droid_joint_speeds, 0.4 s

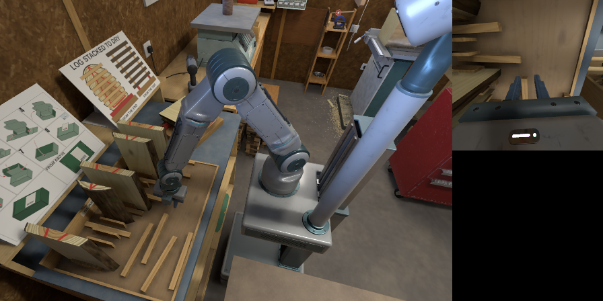R joints -31 29 -5 126 -7 16 -60, 454 180 79, 16 0 -99, -98 -5 -16, 28. Torso joints 599. Base. Camera 160 547 844, 14 -67 -73, -97 -23 2

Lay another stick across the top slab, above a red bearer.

[-0.19, 0.33, 0.11, -0.67, 0.28, 0.64, 0.12, 0.75, 0.001, 0.000, 0.000, 0.000]
